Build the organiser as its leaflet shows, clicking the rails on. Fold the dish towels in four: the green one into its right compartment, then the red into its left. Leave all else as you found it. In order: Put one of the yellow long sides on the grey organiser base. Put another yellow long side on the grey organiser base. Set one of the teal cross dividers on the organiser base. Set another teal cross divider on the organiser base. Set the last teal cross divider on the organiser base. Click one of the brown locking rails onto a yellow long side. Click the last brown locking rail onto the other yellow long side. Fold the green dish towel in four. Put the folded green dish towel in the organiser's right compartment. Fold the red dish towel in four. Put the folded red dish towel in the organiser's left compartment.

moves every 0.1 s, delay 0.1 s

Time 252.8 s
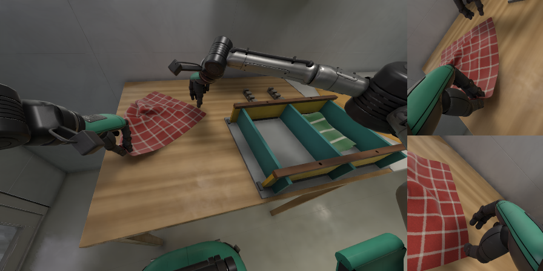C549 R502576361500600501464499593035t515522624i523572626m506572625r490540566l478539560e588526300 L454576303500600500470500405000t515463626i525449626m506448626r490457556l478458551e381516227 E486533

R496499501499482500500
R496499501499482500500
R496499501500481501500
R496500501500481501500
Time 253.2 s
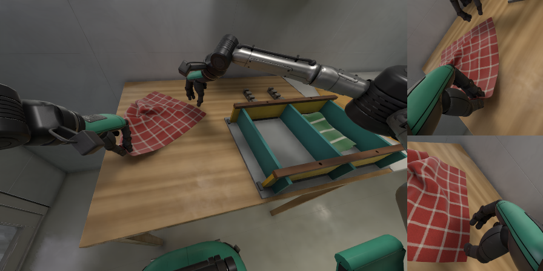C549 R501576361500600500441500581035t515522624i523572626m506572625r490540566l478539560e589527299 L454576303500600500470500405000t515463626i525449626m506448626r490457556l478458551e381516227 E486533

R496500501500482500500e498501501
R496499501500482500500e496500502
R496499501500482500500
R496500501500482500500
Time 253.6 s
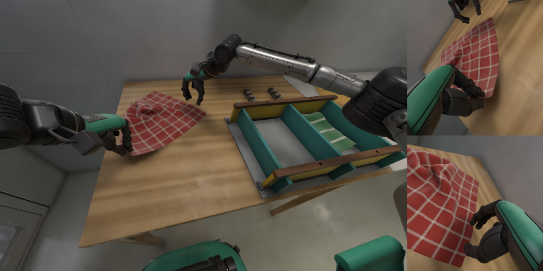C549 R499576362500600500422500563035t515522624i523572626m506572625r490540566l478539560e588528300 L454576303500600500470500405000t515463626i525449626m506448626r490457556l478458551e381516227 E486533

R497500501500485500500
R498500501500489501500
hold
R500499500500498500500
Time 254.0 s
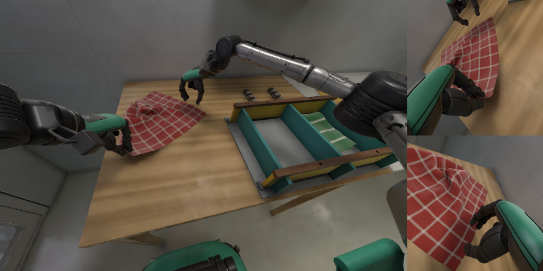C549 R498576362499600500411499547035t515522624i523572626m506572625r490540566l478539560e586530301 L454576303500600500470500405000t515463626i525449626m506448626r490457556l478458551e381516227 E486533

hold
hold
R500500500
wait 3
R512501496500504499500
R522502494500507499500
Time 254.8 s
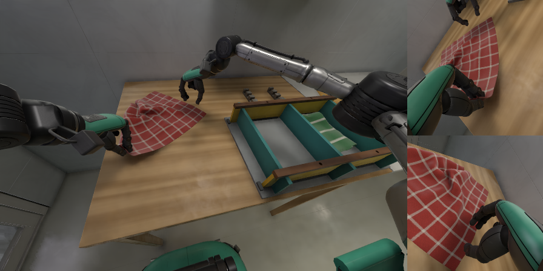C549 R498576362499600500411500546035t515522624i523572626m506572625r490540566l478539560e586530301 L454576303500600500470500405000t515463626i525449626m506448626r490457556l478458551e381516227 E486533

R521507494
R512512496500502500500
R505511498500501500500
hold
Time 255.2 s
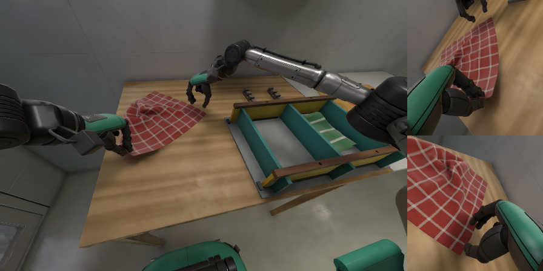C549 R505579360500600500414500552035t515522624i523572626m506572625r490540566l478539560e592531298 L454576303500600500470500405000t515463626i525449626m506448626r490457556l478458551e381516227 E486533

hold
hold
R500502500
R500508500
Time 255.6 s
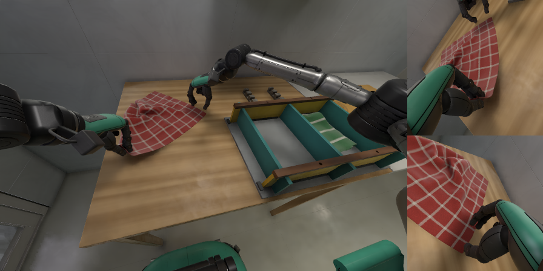C549 R505580360500600500415500552035t515522624i523572626m506572625r490540566l478539560e593531297 L454576303500600500470500405000t515463626i525449626m506448626r490457556l478458551e381516227 E486533

R500514500
R500516500
R500514500
R500512500
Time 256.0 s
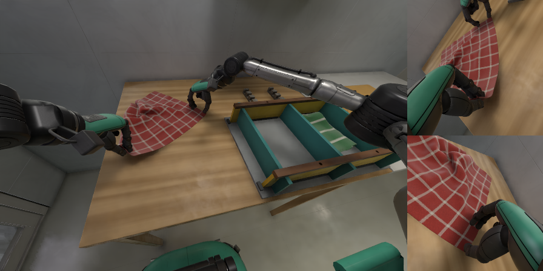C549 R505586360500600500415500552035t515522624i523572626m506572625r490540566l478539560e593533297 L454576303500600500470500405000t515463626i525449626m506448626r490457556l478458551e381516227 E486533

R500510500
R500508500
Ri501501500
R501507500m500501500
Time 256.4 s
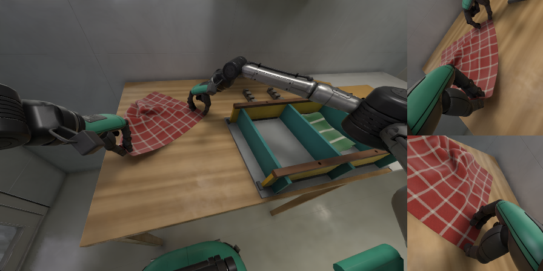C549 R505588361500600500415500552036t515521624i523571626m506572625r490540566l478539560e592535298 L454576304500600500470500405000t515463626i525449626m506448626r490457556l478458551e381517228 E486533

R501506500
Ri500502500
Rm500501501
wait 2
Rm500502501
R500505500499500499500
R500505500499500498500
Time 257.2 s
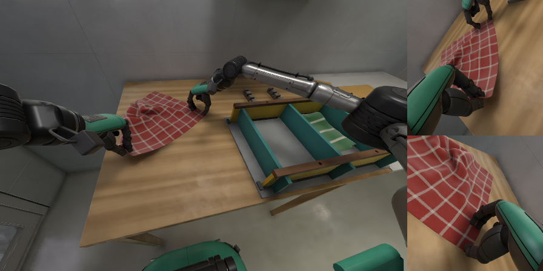C549 R505587361500600500415500552036t515521624i524573625m506572625r490540566l478539560e592535298 L454576304500600500470500405000t515463626i525449626m506448626r490457556l478458551e381517227 E486533

hold
R501504499
Rm500503501
hold
Rt501501501
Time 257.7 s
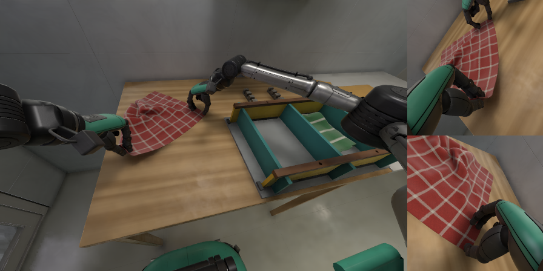C549 R505587361501600500415501552036t515522625i524573625m506572625r490540566l478539560e592534298 L454576303500600500470500405000t515463626i525449626m506448626r490457556l478458551e381517227 E486533

Rm500503501
hold
Rt501500500
R500505500t500507499i500495500m500496500
hold
Ri500495500m500495500
Rt500505500i500495500m500495500
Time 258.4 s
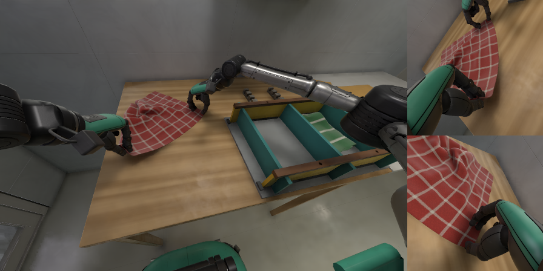C549 R505587361501600500415501552028t515527624i524569625m506569625r490540566l478539560e592534298 L454576303500600500470500405000t515463626i525449626m506448626r490457556l478458551e381516227 E486533

Ri500495500
Rt500504500i500495500m500496500
Rt500505500i500495500m500496500
Rt500505500i500495500m500496501
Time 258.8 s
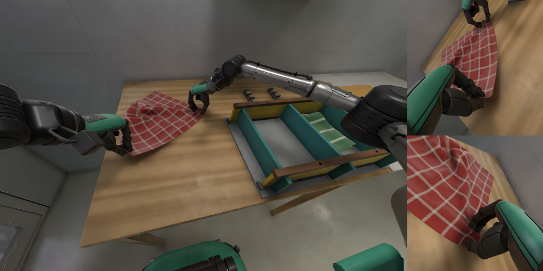C549 R505587361501600500415501552019t515530625i524564626m506564625r490540566l478539560e592534298 L454576304500600500470500405000t515463626i525449626m506448626r490457556l478458551e381517227 E486533

Rt500506500i500494500m500496501
Rt500507499i500494500m500495500
Rt500507500i500494500m500495500
Rt500506500i500494500m500495500
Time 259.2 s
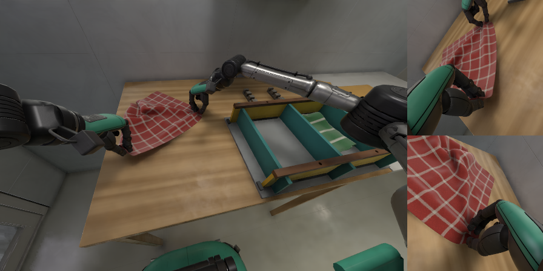C549 R505587361502600500415501552007t515535625i524557626m506558625r490540566l478539560e592534298 L454576303500600500470500405000t515463626i525449626m506448626r490457556l478458551e381517227 E486533

Rt501506500i500494500m500495500
R502505499t501505499i500493499m500495500
Rt501503499i500493498m500494500
R501505500t501507498i499496499m500498499
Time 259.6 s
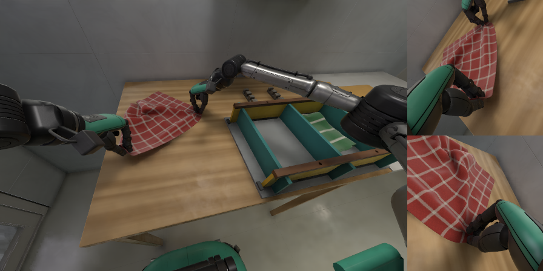C549 R505587361501600500415501552000t515537626i524550626m506554626r490540566l478539560e592534298 L454576303500600500470500405000t515463626i525449626m506448626r490457556l478458551e381517227 E486533

Rt501512497i498497499m500497498r500500499l501501499
Rt501517495i498496499m499495497r500500497l501500497
Rt501516495l501500497
Ri499496498r500500497l501500497
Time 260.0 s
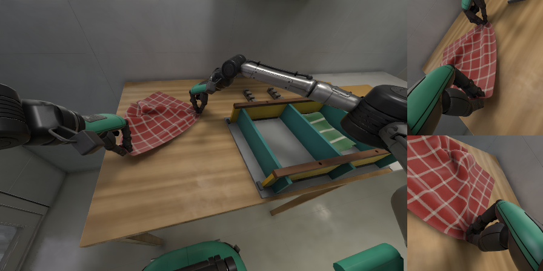C549 R505587361502600500415501552000t515541625i523547625m506554626r490540564l479539558e592534298 L454576303500600500470500405000t515463626i525449626m506448626r490457556l478458551e381517227 E486533

Rr500500497l501500497
Rr500500497
Rr500500497l500500498
R500496499r500500497l500500498
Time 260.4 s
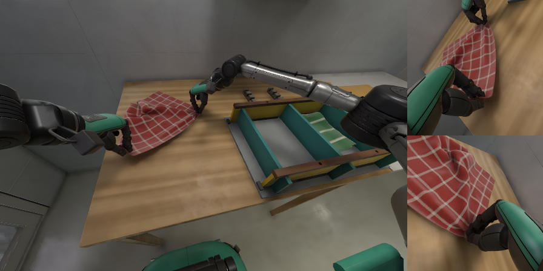C549 R505587361502600500415501552000t515541625i523547624m506554625r490540560l480539554e592534298 L454576303500600500470500405000t515463626i525449626m506448626r490457556l478458551e381517227 E486533

R500488496l500501498
R500480493r500501498
R501475490l500501499
R502473488l500501499
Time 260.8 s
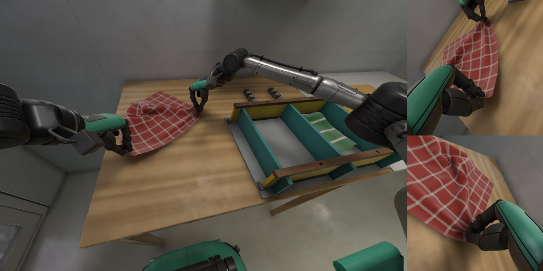C549 R505582358502600499415502552000t514542625i523547624m506554626r491541558l479540552e593533297 L454576303500600500470500405000t515463626i525449626m506448626r490457556l478458551e381516227 E486533

R503475488r499501499
R504480490l500501499
R502490494r499501499
Rr500501499
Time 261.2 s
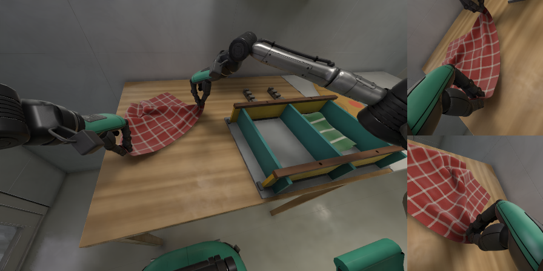C549 R506572354502600500415502552000t514542625i523547624m506554626r490541557l478541551e596530296 L454576303500600500470500405000t515463626i525449626m506448626r490457556l478458551e381516227 E486533

R500500500r500502499
hold
R500499500 L500499500
R501493498 L497494499
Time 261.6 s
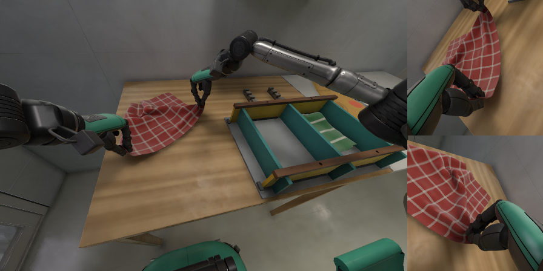C549 R506572354502600499415502552000t514542625i523547624m506554626r490543556l478542551e596529296 L454576303500600500470500405000t515463626i525449626m506448626r490457556l478458551e381516227 E486533

R502486496 L494486499
R504477492e505489497 L490476499
R506469489e507486495 L487468499
R508463484500502501500e511486492 L488461498501499500500
